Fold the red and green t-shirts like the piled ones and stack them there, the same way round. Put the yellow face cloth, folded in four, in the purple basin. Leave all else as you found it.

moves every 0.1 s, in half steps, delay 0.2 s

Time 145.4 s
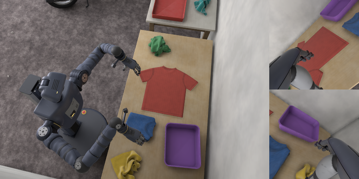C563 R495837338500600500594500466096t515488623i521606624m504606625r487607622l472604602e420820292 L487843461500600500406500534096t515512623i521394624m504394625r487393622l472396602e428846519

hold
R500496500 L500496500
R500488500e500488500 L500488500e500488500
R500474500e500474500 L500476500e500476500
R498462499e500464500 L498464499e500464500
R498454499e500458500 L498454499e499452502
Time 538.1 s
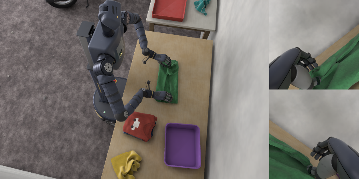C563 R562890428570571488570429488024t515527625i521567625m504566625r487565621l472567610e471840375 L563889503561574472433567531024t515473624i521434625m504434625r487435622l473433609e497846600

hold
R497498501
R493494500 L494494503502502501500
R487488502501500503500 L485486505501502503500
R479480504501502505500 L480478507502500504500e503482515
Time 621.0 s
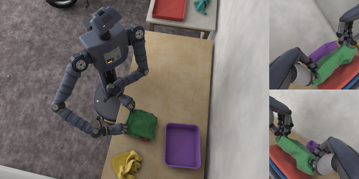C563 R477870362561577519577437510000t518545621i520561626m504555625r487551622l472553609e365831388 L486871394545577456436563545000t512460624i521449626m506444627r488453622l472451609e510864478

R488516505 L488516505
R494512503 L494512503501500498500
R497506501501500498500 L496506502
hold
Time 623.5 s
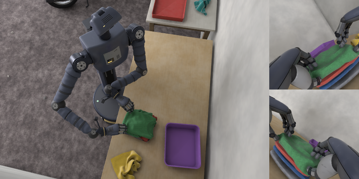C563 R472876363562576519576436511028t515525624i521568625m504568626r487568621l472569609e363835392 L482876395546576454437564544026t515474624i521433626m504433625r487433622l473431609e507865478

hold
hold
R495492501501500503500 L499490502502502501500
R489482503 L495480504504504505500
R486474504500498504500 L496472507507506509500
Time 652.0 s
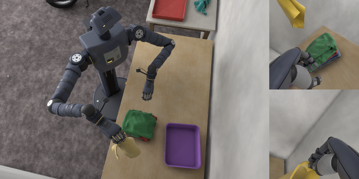C563 R481768319546582466566442451000t515537625i521549625m503552626r487547622l473549610e379787369 L513863419493597476526525593024t515473624i521433626m504434625r487433622l473431609e563838521

hold
hold
hold
hold
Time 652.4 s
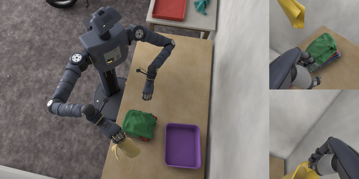C563 R481768319546582466566442451000t515537625i521549625m503552626r487547622l473549610e379787369 L513863419493597476526525593024t515473624i521433626m504434625r487433622l473431609e563838521

hold
hold
hold
hold
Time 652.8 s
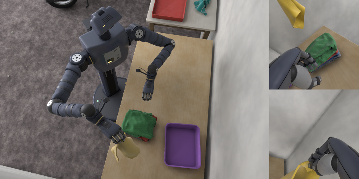C563 R481768319546582466566442451000t515537625i521549625m503552626r487547622l473549610e379787369 L513863419493597476526525593024t515473624i521433626m504434625r487433622l473431609e563838521

hold
hold
hold
hold
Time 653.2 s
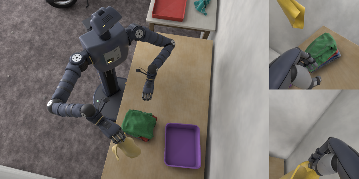C563 R481768319546582466566442451000t515537625i521549625m503552626r487547622l473549610e379787369 L513863419493597476526525593024t515473624i521433626m504434625r487433622l473431609e563838521

hold
hold
hold
hold
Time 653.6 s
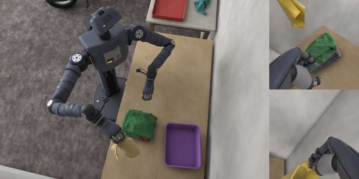C563 R481768319546582466566442451000t515537625i521549625m503552626r487547622l473549610e379787369 L513863419493597476526525593024t515473624i521433626m504434625r487433622l473431609e563838521

hold
hold
B500500501
B500500507
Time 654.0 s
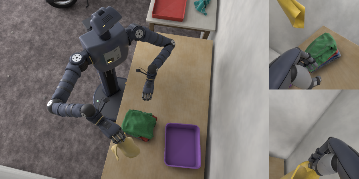C563 R481768319546582466566442451000t515537625i521549625m503552626r487547622l473549610e379787369 L513863419493597476526525593024t515473624i521433626m504434625r487433622l473431609e563838521

B500500517
B500500529
R505500503 L503500502500498500500 B500500541
B500500551
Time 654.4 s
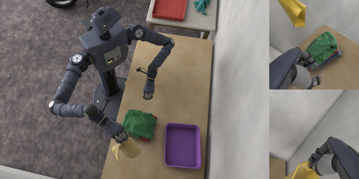C563 R486768320548582467567442454000t515537625i521549625m503552626r487547622l473549610e382787368 L515863422494597476523525594024t515473624i521433626m504434625r487433622l473431609e562838524

B500500559
R502498501 B500500565
R502498501 B500500571
B500500576
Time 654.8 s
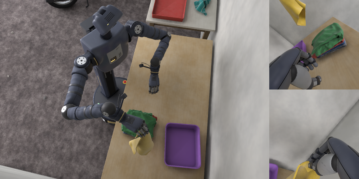C563 R514768330552582475574442465000t514537625i521549625m504552626r487547622l473549610e401787361 L526863435498597476507525597024t515473624i521433626m504434625r487433622l473431609e556838541

L501500503 B500500578
B500500578
R499498502 B500500576
B500500573
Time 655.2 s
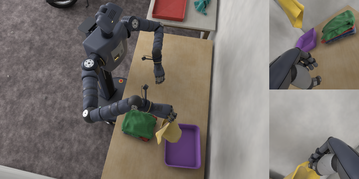C563 R546768348556582486579442480000t514537625i521549625m504552626r487547622l473549610e433787356 L536863453503597476487524596024t515473624i521433626m504434625r487433622l473431609e543838566

B500500568
B500500562
R498500499 B500500553
Re492494498 B500500544
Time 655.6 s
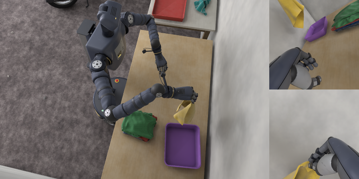C563 R576768375558582499582442498000t514537625i521549625m504551626r487547622l473549610e463787357 L543863475508597477466525591024t515473624i521433626m504434625r487433622l473431609e524838587

R498500496 L499498497 B500500534
L499498497 B500500523
R498498496 B500500510
R498500496 L499500497
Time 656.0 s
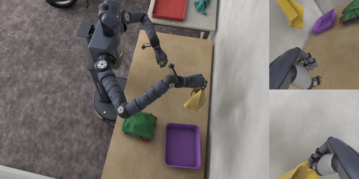C563 R592768396557582507581442510000t514537625i521549625m504551626r487547622l473549610e482786361 L545863491512597478453525585024t515473624i521433626m504434625r487433622l473431609e511839598

hold
R498500499
hold
hold
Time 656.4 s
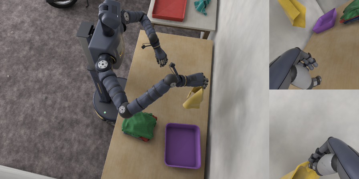C563 R592768397557582508581442511000t514537625i521549625m504551626r487547622l473549610e484786362 L545863491512597479452524584024t515473624i521433626m504434625r487433622l473431609e509839599

hold
hold
hold
hold
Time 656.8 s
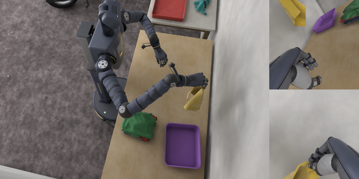C563 R592768397557582508581442511000t514537625i521549625m504551626r487547622l473549610e484786362 L545863491512597478452525584024t515473624i521433626m504434625r487433622l473431609e509839599

hold
hold
hold
hold
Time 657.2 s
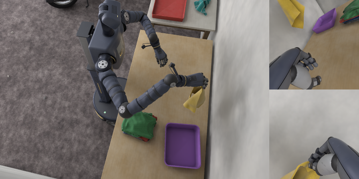C563 R592768397557582508581442511000t514537625i521549625m504551626r487547622l473549610e483786362 L545863491512597478452525584024t515473624i521433626m504434625r487433622l473431609e509839599

hold
hold
hold
hold
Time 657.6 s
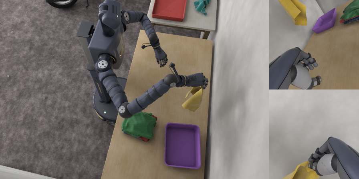C563 R592768397557582508581442511000t514537625i521549625m504551626r487547622l473549610e484786362 L545863491512597478452525585024t515473624i521433626m504434625r487433622l473431609e509839599

hold
hold
hold
hold
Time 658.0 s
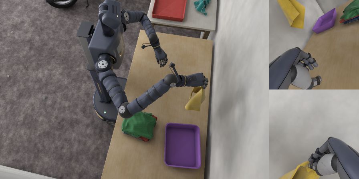C563 R592768397557582508581442511000t514537625i521549625m504551626r487547622l473549610e484786362 L545863491512597478452525584024t515473624i521433626m504434625r487433622l473431609e509839599

hold
hold
hold
hold
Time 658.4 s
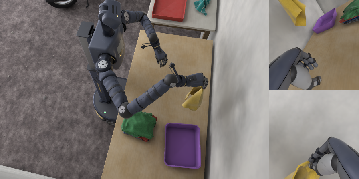C563 R592768397557582508581442511000t514537625i521549625m504551626r487547622l473549610e484786362 L545863491512597478452525584024t515473624i521433626m504434625r487433622l473431609e509839599

hold
hold
hold
hold
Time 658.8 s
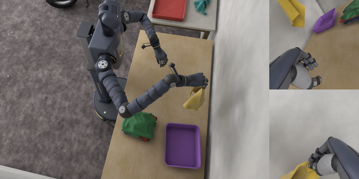C563 R592768397557582508581442511000t514537625i521549625m504551626r487547622l473549610e484786362 L545863491512597478452525584024t515473624i521433626m504434625r487433622l473431609e509839599

hold
hold
hold
hold
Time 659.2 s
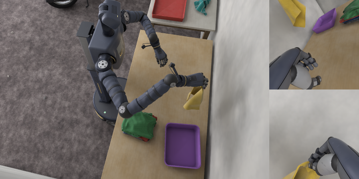C563 R592768397557582508581442511000t514537625i521549625m504551626r487547622l473549610e484786362 L545863491512597478452525584024t515473624i521433626m504434625r487433622l473431609e509839599

hold
hold
hold
hold
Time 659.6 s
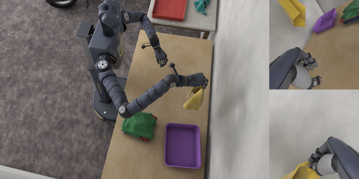C563 R592768397557582508581442511000t514537625i521549625m504551626r487547622l473549610e484786362 L545863491512597478452525584024t515473624i521433626m504434625r487433622l473431609e509839599

hold
hold
hold
hold
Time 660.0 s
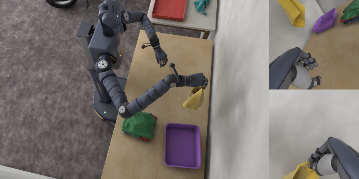C563 R592768397557582508581442511000t514537625i521549625m504551626r487547622l473549610e484786362 L545863491512597478452525584024t515473624i521433626m504434625r487433622l473431609e509839599

hold
hold
hold
hold
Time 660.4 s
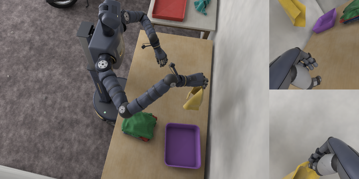C563 R592768397557582508581442511000t514537625i521549625m504551626r487547622l473549610e484786362 L545863491512597478452525584024t515473624i521433626m504434625r487433622l473431609e509839599

hold
hold
hold
hold
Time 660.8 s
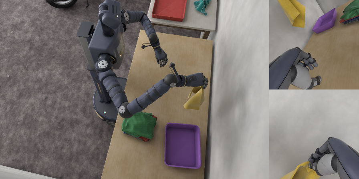C563 R592768397557582508581442511000t514537625i521549625m504551626r487547622l473549610e484786362 L545863491512597478452525584024t515473624i521433626m504434625r487433622l473431609e509839599

hold
hold
hold
hold
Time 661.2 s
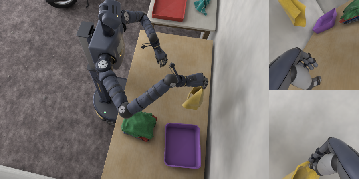C563 R592768397557582508581442511000t514537625i521549625m504551626r487547622l473549610e484786362 L545863491512597478452525584024t515473624i521433626m504434625r487433622l473431609e509839599

hold
hold
hold
hold
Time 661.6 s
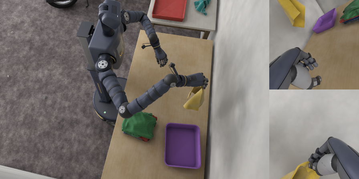C563 R592768397557582508581442511000t514537625i521549625m504551626r487547622l473549610e484786362 L545863491512597478452525584024t515473624i521433626m504434625r487433622l473431609e509839599

hold
hold
hold
hold
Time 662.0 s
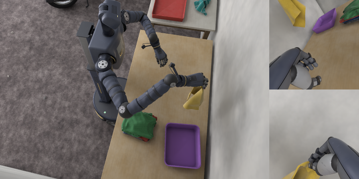C563 R592768397557582508581442511000t514537625i521549625m504551626r487547622l473549610e484786362 L545863491512597478452525584024t515473624i521433626m504434625r487433622l473431609e509839599

hold
hold
hold
hold
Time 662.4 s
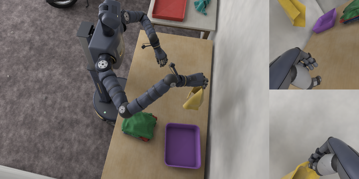C563 R592768397557582508581442511000t514537625i521549625m504551626r487547622l473549610e484786362 L545863491512597478452525584024t515473624i521433626m504434625r487433622l473431609e509839599

hold
hold
hold
hold
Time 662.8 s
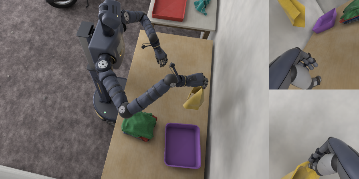C563 R592768397557582508581442511000t514537625i521549625m504551626r487547622l473549610e484786362 L545863491512597478452525584024t515473624i521433626m504434625r487433622l473431609e509839599

hold
hold
hold
hold
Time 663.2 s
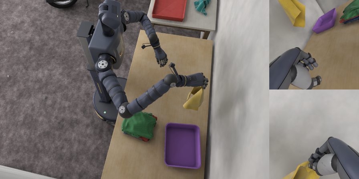C563 R592768397557582508581442511000t514537625i521549625m504551626r487547622l473549610e484786362 L545863491512597478452525584024t515473624i521433626m504434625r487433622l473431609e509839599

hold
hold
hold
hold
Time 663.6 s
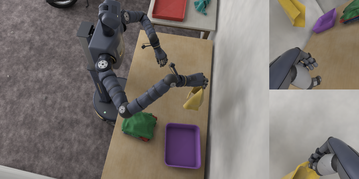C563 R592768397557582508581442511000t514537625i521549625m504551626r487547622l473549610e484786362 L545863491512597478452525584024t515473624i521433626m504434625r487433622l473431609e509839599

hold
hold
hold
hold
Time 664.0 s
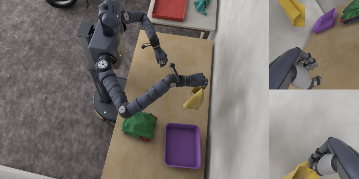C563 R592768397557582508581442511000t514537625i521549625m504551626r487547622l473549610e484786362 L545863491512597478452525584024t515473624i521433626m504434625r487433622l473431609e509839599

hold
hold
hold
hold
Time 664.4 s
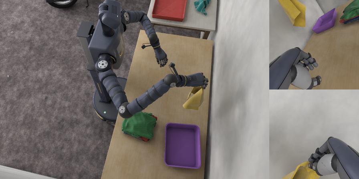C563 R592768397557582508581442511000t514537625i521549625m504551626r487547622l473549610e484786362 L545863491512597478452525584024t515473624i521433626m504434625r487433622l473431609e509839599

hold
hold
hold
hold
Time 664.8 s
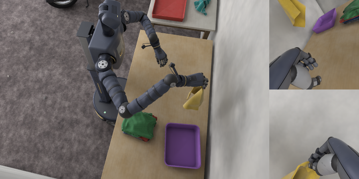C563 R592768397557582508581442511000t514537625i521549625m504551626r487547622l473549610e484786362 L545863491512597478452525584024t515473624i521433626m504434625r487433622l473431609e509839599

hold
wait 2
R499500502500502500500 L502500501499498502500t500506500i500494500m500494500r500494500l500494500
R499502506501504503500 L502498501498494503500t500511500i500489500m500489500r500489500l500489500
R498504511501506505500 L502496504499490506500
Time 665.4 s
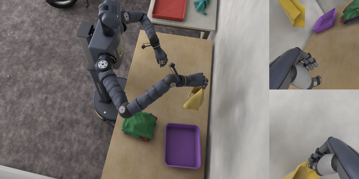C563 R592768397557582508581442511000t514537625i521549625m504551626r487547622l473549610e484786362 L545863491512597478452525584024t515473624i521433626m504434625r487433622l473431609e509839599

R496504514500510507500 L504496505498488508500
R497506517502512508500 L506496506495486509500
R496506519502514508500 L507496504494484510500
R496506519501514510500 L505496503493484512500
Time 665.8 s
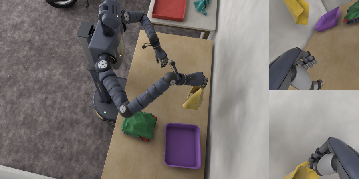C563 R592769398555583506583444508000t514537625i521549625m504551626r487547622l473549610e485785363 L545862492510597478447524582044t515482624i521423626m504424625r487423622l473421609e509840598

R498506520503514511500 L505496503493484512500
R498508520504514509500 L506496506493484512500
R497508521504514509500 L507496504494482510500
R497508521504514509500 L507496504494482510500
